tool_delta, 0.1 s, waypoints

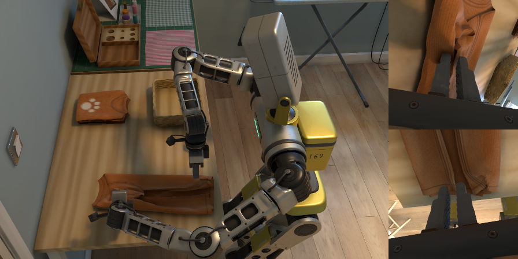R 8 1159 908, 2 99 -17, -5 17 98, 10. L -255 1233 849, -12 64 76, -1 -76 65, 10. Base. Camera 1271, 0 72 69, 100 0 0

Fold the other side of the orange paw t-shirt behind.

R500500501501500500500 L500497500500500501493 B500500500
